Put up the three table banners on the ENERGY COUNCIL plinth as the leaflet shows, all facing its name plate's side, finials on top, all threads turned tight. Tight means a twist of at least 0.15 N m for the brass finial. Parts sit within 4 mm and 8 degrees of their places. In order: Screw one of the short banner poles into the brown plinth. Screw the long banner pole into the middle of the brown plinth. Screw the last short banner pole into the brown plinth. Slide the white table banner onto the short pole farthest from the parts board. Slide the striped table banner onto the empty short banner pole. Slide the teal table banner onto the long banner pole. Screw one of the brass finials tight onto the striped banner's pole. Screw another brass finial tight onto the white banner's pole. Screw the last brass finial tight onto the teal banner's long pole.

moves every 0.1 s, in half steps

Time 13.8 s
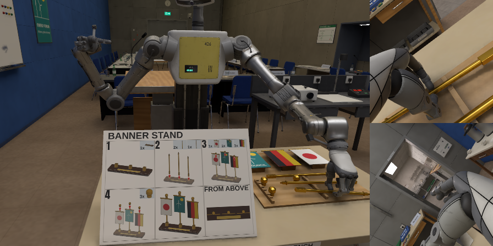C518 R406503533578495438438502422104t509490633i525612635m507613635r489613631e401585615 L630624439492600500495500600001t518462622i519437624m507453580r489457572e625565551

Lt500498500i500505500
Lt500495498i501505497m500500499r500500499
Lt501486494i503514491m500500497r500500497
Lt503477489i505522485m500500496
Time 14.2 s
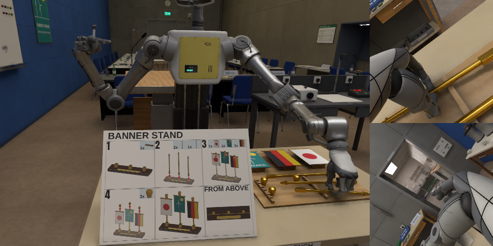C518 R406503533578495438438502422104t509490633i525612635m507613635r489613631e401585615 L630624439492600500495500600000t518460622i519439623m507453579r489456570e625565551

Lt503475488i505523485r500500497
L499492502t503476488m500500497r500500497
L501484502t503476489m500500497r500500497
L501478502t503477489m500500497r500500497e511490499
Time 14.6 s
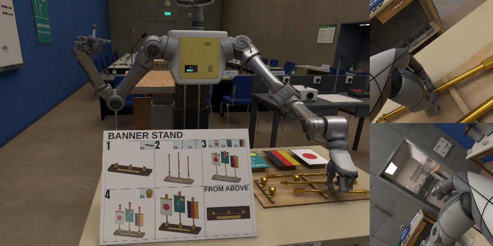C518 R406503533578495438438502422104t509490633i525612635m507613635r489613631e401585615 L630623439492600500495500600000t518459622i519441623m507453575r489456566e625564551

L501474502t502476488m500500497r500499497
L501464502t503476488m500500497r500499497
L501458502t503476488m500500497r500499497
L499462502t503476488m500500497
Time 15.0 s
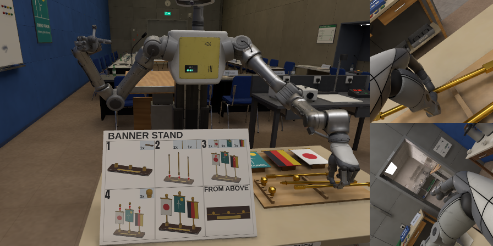C518 R406503533578495438438502422104t509490633i525612635m507613635r489613631e401585615 L630617439493600499495500600000t518458622i519441623m507453571r489455563e628563552

L501472502t503476488m500499497r500499498
L501484502t503476488
Lt503476488i505521486m500499499r500498499
Lt503476488
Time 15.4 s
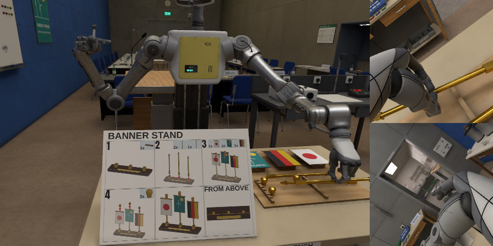C518 R406503533578495438438502422104t509490633i525612635m507613635r489613631e401585615 L630613439493600500495500600000t518458622i519441623m507452568r489454561e629562552

Lt503476488
R501500502502500499500 L497496503498502501500t503476488
R505510497510494494500 L477486508487506501500t503476488
R511524491522488487500 L450474516476510498500t503476488
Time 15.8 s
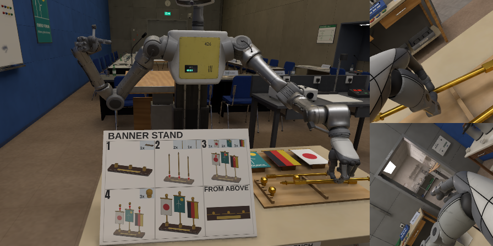C518 R407504533579495439439505421104t509490633i525612635m507613635r489613631e400584615 L628612439492600496497504600000t518458622i519440623m507452568r489453560e630563554

R515540483534484480500 L423466525462518494500t503476488
R516550478544480477500 L402462533452526493500t503476488i505521487
R517554476546476475500 L390462539451532491500t503476488
R519556474549476474500 L384464539453534489500t503476488
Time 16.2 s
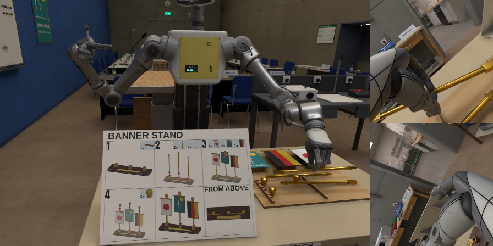C518 R410514528586497450454537419104t509490633i525612635m507613635r489613631e395579619 L610604444495594467514533593000t518458622i519440623m507452568r489453560e630576569

R520558472549476474500 L381468540456534488500t503476487
R520556472548476476500 L381470540458534488500t503476487
R520556472548476476500 L381470540459534489500t503476487
R521556475548478476500 L383470541460536487500t503476487
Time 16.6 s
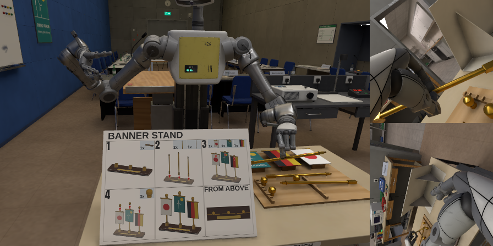C518 R415526522594495465479571433104t509490633i525612635m507613635r489613631e388573617 L584597450493581442539556573000t518458622i519440623m507452568r489453560e625585580

R521558475548478476500 L383472541462536486500t503476488
R521556475548476476500 L385474541464538486500t503476488
R522556473549476474500 L383474541464540488500t503476487
R522558473548478476500 L385476541464540486500t503476487
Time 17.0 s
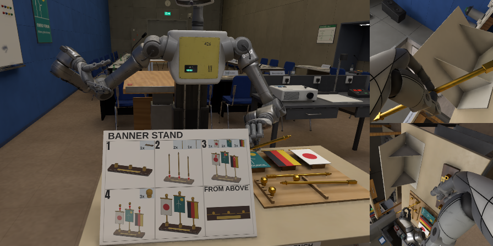C518 R419538517597486479505592461104t509490633i525612635m507613635r489613631e384569610 L560591458484564425562566543000t518458622i519440623m507452568r489453560e623588582

R522558473548478476500 L385476541464542486500t503476487
R521558475548476476500 L385476541464544486500t503476488
R521556477546478477500 L388480540464546486500t503476488
R520548479541480480500e499496452 L388480540464548486500t503476488
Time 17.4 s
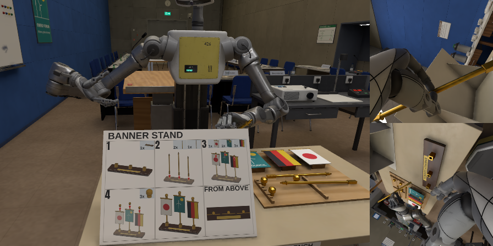C518 R423551512596473488527596497104t509490633i525612635m507613635r489613631e383568599 L534586466466547418577564505000t518458622i519440623m507452568r489453560e624584576

R516536486529486483500e492488467 L388480540462548486500t503476487
R513524491520490489500e492488477 L390482539462550486500t503476487
Re495494486 L394482538464552486500t503476487
R504502501 L399484535466552487500t503476487
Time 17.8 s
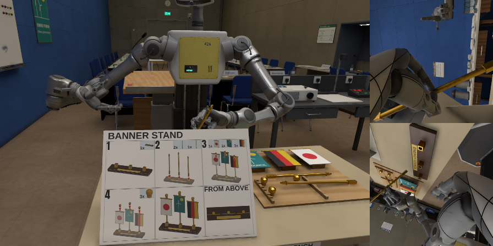C518 R425556509594466491535592516104t509490633i525612635m507613635r489613631e382566594 L510582473443530424577551463000t518458622i519440623m507452568r489453560e623574559

R501498502499500502500 L404486532466554489500t503476487
L407488529466554489500t503476487
L412490526466552489500t503476487
R501498502500500500500 L415490525466552489500t503476487
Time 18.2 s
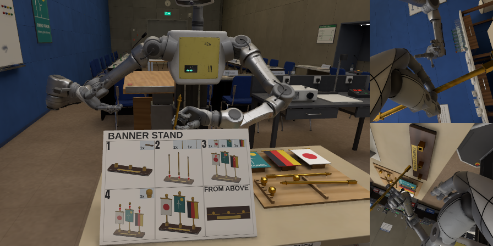C518 R426557509594467491534593516104t509490633i525612635m507613635r489613631e381566594 L489579480420519443560531426000t518458622i519440623m507452568r489453560e612560540

L410492525466554489500t503476487
L403494528468552489500t502476487
L400496531475540491500t502476487
L404498532485524494500t502476487
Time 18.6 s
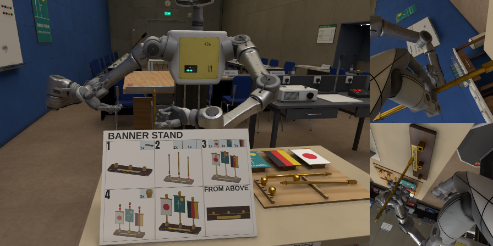C518 R425557509594467491534593516104t509490633i525612635m507613635r489613631e381566594 L468579486406514470531509405000t518458622i519440623m507452568r489453560e590549527

R503496505 L426502528492512498500t502476487
L451502520t502476487
L478502511t502476487
Lt502476487
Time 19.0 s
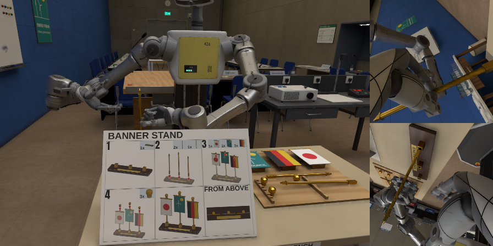C518 R425556509594467491534593516104t509490633i525612635m507613635r489613631e381566594 L456579490404514475526506404000t518458622i519440623m507452568r489453560e578549526

Lt502476487
Lt502476487
L501496502t502476487
Lt502476487
R503496505 Lt502476487
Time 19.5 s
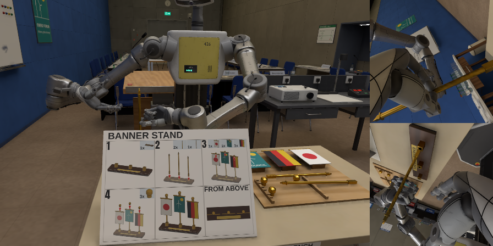C518 R425556509594467491534593516104t509490633i525612635m507613635r489613631e381566594 L456579490404514475526506404000t518458622i519440623m507452568r489453560e579549526

L503496503t502476487
Lt502476487
Lt502476487
Lt502476487
Lt502476487
L501500504t502476487
L499504502501498498500t502476487
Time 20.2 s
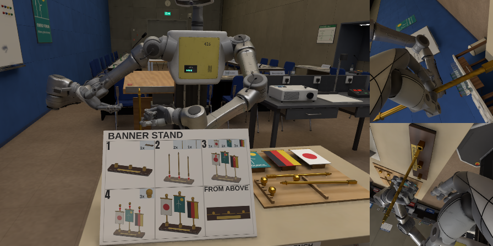C518 R426556509594467491534593516104t509490633i525612635m507613635r489613631e381566595 L457579490404514475526506404000t518458622i519440623m507452568r489453560e579549526

L498508501t502476487
L499508502t502476487
L501506504t502476487i504521488
L503504503t502476487
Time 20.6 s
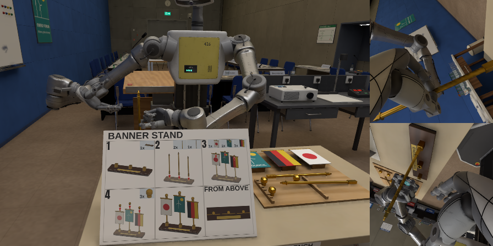C518 R426556509594467491534593516104t509490633i525612635m507613635r489613631e381566595 L456582490405515474527506404000t518458622i519440623m507452568r489453560e578550527

L503506503t502476487
L501508502t502476487i504521487
L501512502t503476487
R501498502 L502520501t502476487
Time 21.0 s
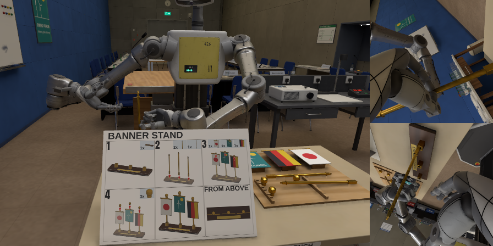C518 R426556510594467491534593516104t509490633i525612635m507613635r489613631e381566595 L456582491405515474527506404000t518458622i519440623m507452568r489453560e577551527

L504528501t502476487
L502532501t502476487
L502532501t502476487
L502528499t502476487
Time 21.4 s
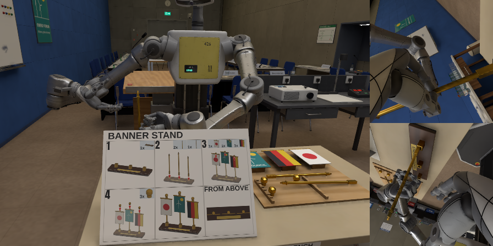C518 R426556510594467491534593516104t509490633i525612635m507613635r489613631e381566594 L456586491405515474527506404000t518458622i519440623m507452568r489453560e575553528

L504522501t502476487
L504520501t503477488i505522485
L502518499t503477488
Lt503477488
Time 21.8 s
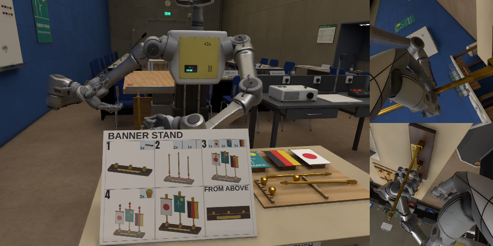C518 R426556510594467491534593516104t509490633i525612635m507613635r489613631e381566594 L456588491405515474527506404000t518458622i519440623m507452568r489453560e575554529

Lt503477488
Lt503477488
Lt503477488
L504506501t503477488
L504498501t503477488
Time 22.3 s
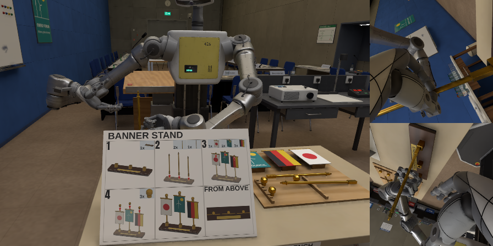C518 R426556510594467491534593516104t509490633i525612635m507613635r489613631e381566594 L456588491405515474527506404000t518458622i519440623m507452568r489453560e575554529

L502492499t503477488
L502484501t503476488
L501482504t503476488
L503488505t503476488
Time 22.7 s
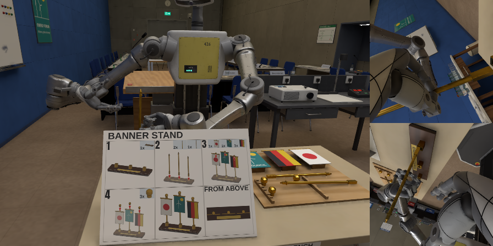C518 R426556509594467491534593516104t509490633i525612635m507613635r489613631e381566595 L456586490405516474527506404000t518458622i519440623m507452568r489453560e576553528

Lt503476488
Lt503476488
L501498502t503476488
Lt503476487
Lt503476487
L503498503501500496500t503476488
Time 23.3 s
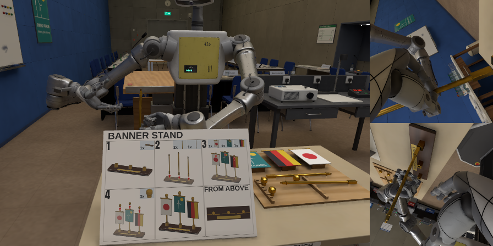C518 R426556509594467491534593516104t509490633i525612635m507613635r489613631e381566595 L456586490405516474527506404000t518458622i519440623m507452568r489453560e576553528

L503500503503500495500t503476488
L501500502506500493500t503476488
L501500502506500493500t503476487
L501502502t503476487
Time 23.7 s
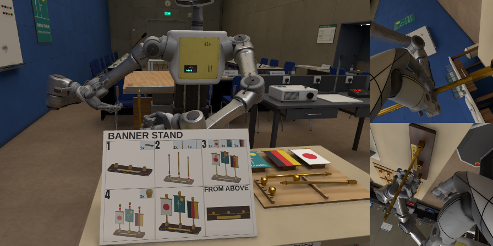C518 R426556509594467491534593516104t509490633i525612635m507613635r489613631e381566595 L456587490406521475528509404000t518458622i519440623m507452568r489453560e576551527

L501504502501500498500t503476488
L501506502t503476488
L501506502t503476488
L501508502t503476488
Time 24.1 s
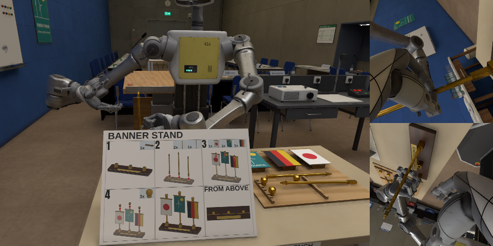C518 R426556509594467491534593516104t509490633i525612635m507613635r489613631e381566595 L456589490406522475528508404000t518458622i519441623m507452568r489453560e575551527

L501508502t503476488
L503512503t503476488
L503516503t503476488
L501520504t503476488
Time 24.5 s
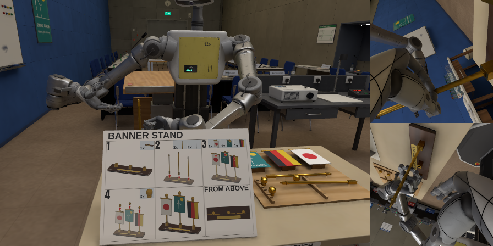C518 R426556509594467491534593516104t509490633i525612635m507613635r489613631e381566595 L456592490406522475527508404000t518458622i519441623m507452568r489453560e574553528

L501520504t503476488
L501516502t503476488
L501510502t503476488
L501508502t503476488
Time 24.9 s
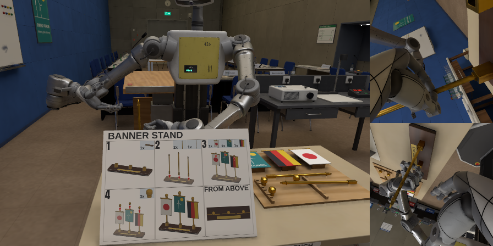C518 R426556509594467491534593516104t509490633i525612635m507613635r489613631e381566595 L456596490406522475528508404000t518458622i519441623m507452568r489453560e572555529

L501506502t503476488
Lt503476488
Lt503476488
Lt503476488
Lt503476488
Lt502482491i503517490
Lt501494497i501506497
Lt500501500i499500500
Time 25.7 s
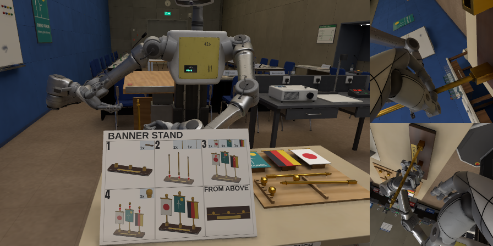C518 R426556509594467491534593516104t509490633i525612635m507613635r489613631e381566595 L456596490406522475528508404000t518458622i520440623m507452568r489453560e572555530

Li499499500
Lt500501500i500499500
Li500499500
Lt500503500i500497500
Lt499507500i499492500m500501504r500501503
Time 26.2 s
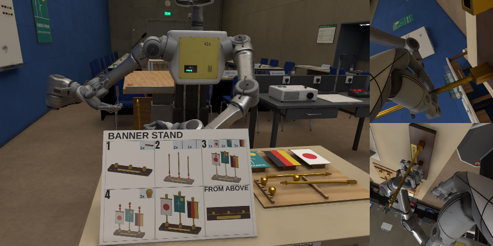C518 R426556509594467491534593516104t509490633i525612635m507613635r489613631e381566595 L456596490406522475528508404001t518462622i519437623m507452568r489453560e572555530

Lt499508500i499491500m500502507r500503506
Li499494500m500502508r500503507
Lt500502500m500500507r500502507
Lm500499505
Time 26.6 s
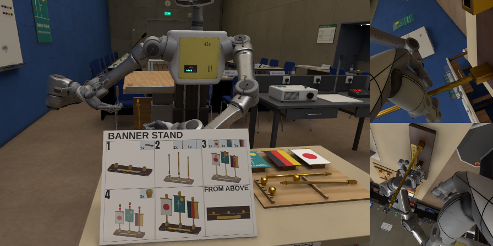C518 R426556509594467491534593516104t509490633i525612635m507613635r489613631e381566595 L456596490406522475528508404010t517468622i518430623m507454577r489457569e572555530

Lr500500503
hold
Lm500500501
hold
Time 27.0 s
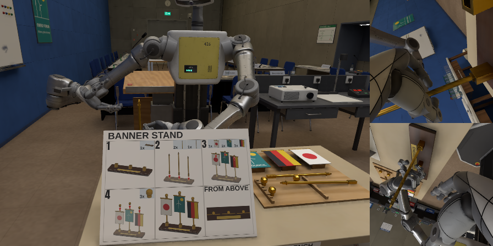C518 R426556509594467491534593516104t509490633i525612635m507613635r489613631e381566595 L456596490406522475528508404011t517468622i518430623m507453580r489456571e572555530

hold
L528488510e531488492
L558478516i500501500
L590474520506496500500t500497499i500502499
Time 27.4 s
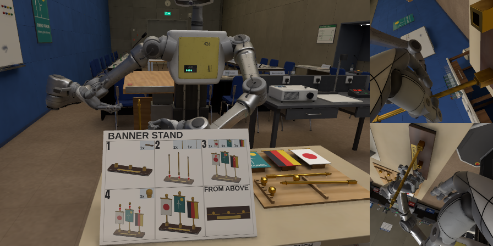C518 R425556509594466491535593516104t509490633i525612635m507613635r489613631e381566595 L461594491406522474528508404011t517468622i518430623m507453580r489456571e580553528

L611476520516490502500t500499500i500501500
L617484513532478503500
L613492504543470503500
L609496496549466503500t500501500
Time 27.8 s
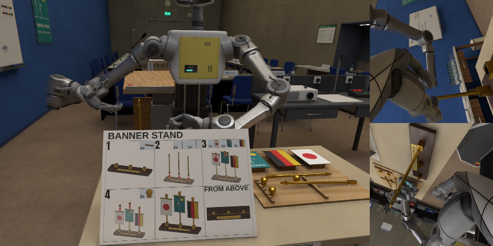C518 R426556509594467491534593516104t509490633i525612635m507613635r489613631e381566595 L488591493411529464545531416009t517467622i518430623m507453580r489456571e606555534

L608498492549464501500
L609498486548462500500
L611496480546460500500e590498558
L613496475546460498500
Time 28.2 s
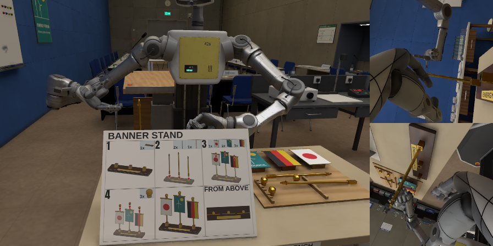C518 R426556509594467491534593516104t509490633i525612635m507613635r489613631e381566595 L511592489424545453565555447010t517468622i518430623m507453580r489456571e628556547

L611498472544458497500
L612500468543456495500
L613500464543456495500
L614498462541456494500
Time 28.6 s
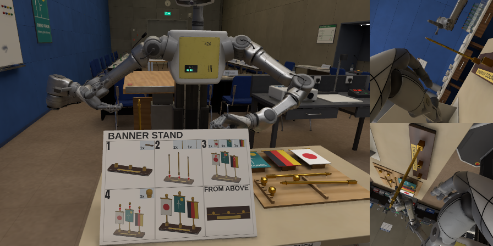C518 R426556509594467491534593516104t509490633i525612635m507613635r489613631e381566595 L532592482439561449576563484010t517468622i518430623m507453580r489456571e643553559

L614500461539456494500
L613502458537456493500
L613504456537454493500
L613504456537452493500
